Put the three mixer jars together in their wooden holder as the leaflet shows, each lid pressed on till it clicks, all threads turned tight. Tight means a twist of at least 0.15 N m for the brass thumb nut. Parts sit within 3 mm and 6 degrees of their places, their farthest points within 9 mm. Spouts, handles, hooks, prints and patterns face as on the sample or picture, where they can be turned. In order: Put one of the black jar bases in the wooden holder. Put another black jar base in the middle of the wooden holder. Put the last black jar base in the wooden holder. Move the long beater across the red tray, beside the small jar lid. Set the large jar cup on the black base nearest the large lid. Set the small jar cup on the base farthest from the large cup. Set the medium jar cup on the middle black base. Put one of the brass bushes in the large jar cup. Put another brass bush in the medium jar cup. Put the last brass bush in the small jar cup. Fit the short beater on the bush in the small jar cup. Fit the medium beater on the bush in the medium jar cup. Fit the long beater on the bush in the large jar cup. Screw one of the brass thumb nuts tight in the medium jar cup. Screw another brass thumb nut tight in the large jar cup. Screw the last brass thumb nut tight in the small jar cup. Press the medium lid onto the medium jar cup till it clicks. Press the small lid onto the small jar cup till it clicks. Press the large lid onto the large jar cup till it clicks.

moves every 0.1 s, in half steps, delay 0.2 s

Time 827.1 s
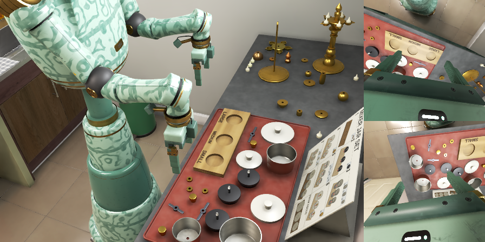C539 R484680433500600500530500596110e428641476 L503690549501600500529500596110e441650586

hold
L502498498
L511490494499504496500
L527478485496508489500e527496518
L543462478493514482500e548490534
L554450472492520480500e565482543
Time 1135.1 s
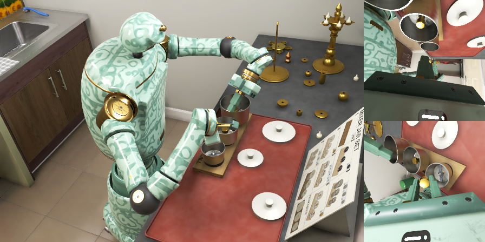C539 R510720500517581557518554418025e455714427 L525716525443570457557495418000e534698615

R495512505471490503500 L506526520506520499500
R495512505473490503500 L505526517506518499500
R495512505473488503500 L501528515504512501500
R497512506473488503500 L502528511
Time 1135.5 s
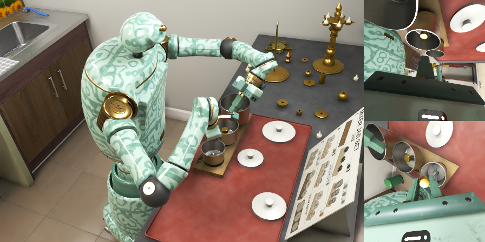C539 R509723501513590542523539411025e461709428 L527720529439572467546499411000e534698613

R497512506473488503500 L501520506
R495512503475490505500
R494514501475490505500 L498500500
R496514501475488505500
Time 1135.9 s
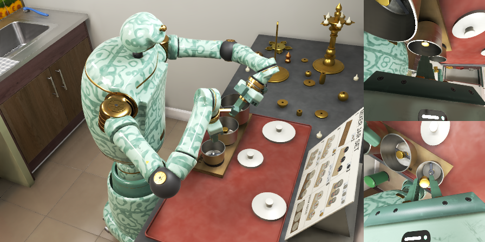C539 R508726502508597525530522407025e469704432 L527725531437572470543500410000e534700613

R498514502475488505500
R496512501474488507500
R496514501481492504500
R498516502489496502500
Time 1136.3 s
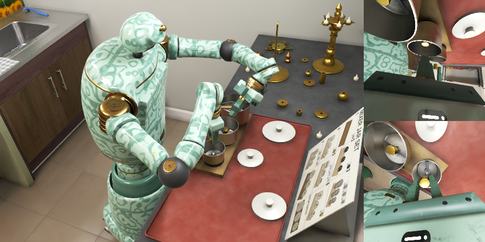C539 R508729502502600507536506407025e476698436 L527725531437572470543500410000e534700613

R498512502
hold
hold
hold
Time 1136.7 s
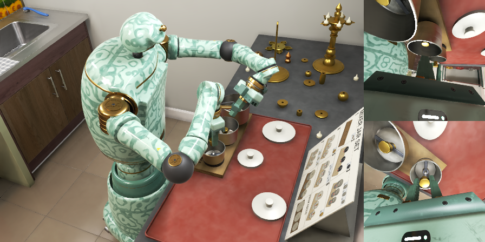C539 R507732502500600500539500408025e479696438 L527725531437572470543500410000e534700613

R500500500
hold
hold
L498498502
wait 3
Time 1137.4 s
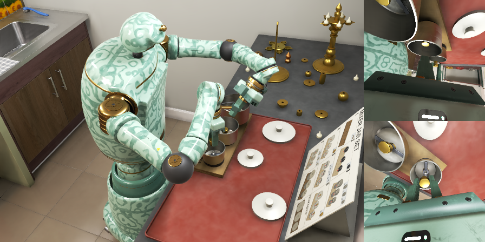C539 R508732502500600500539500408025e479696438 L527725531437572470543500410000e534700613

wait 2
R500510498
R501524496
R501532496
R500532498
R498526500
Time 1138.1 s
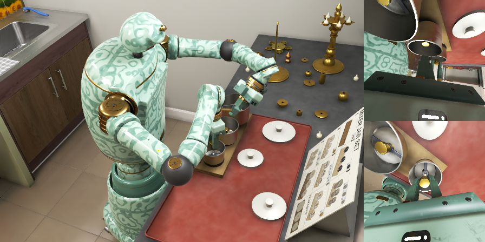C539 R508735501500600500539500408025e478698438 L527725531437572470543500410000e534700613

R498520502
R500514500
R500512502
R498508502
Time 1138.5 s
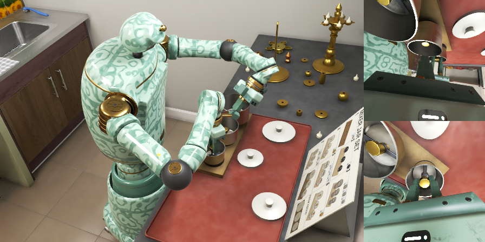C539 R508740501501600500539500408025e477703438 L527725531437572470543500410000e534700613

hold
hold
R498502502
R498504502502506502500
R498506502502544502500e500496498
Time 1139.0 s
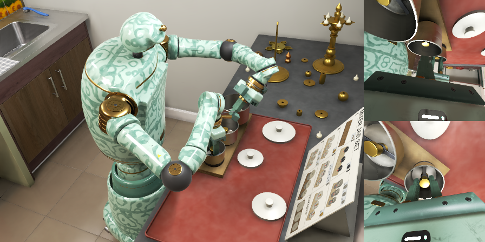C539 R508742501501600500539499408025e477705438 L527725531437572470543500410000e534700613

R498504500502588502500
R498504500500612500500
R498504500500616500500e499470494
R498504500500616500500
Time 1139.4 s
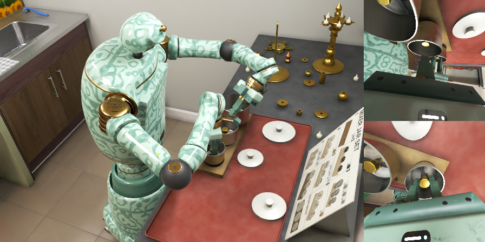C539 R508742501500600500499500400025e477702438 L527725531437572470543500410000e534701613

R498504502500616500500
R498504502500616500500
R498504502500616500500
R498504502500618500500e500472500
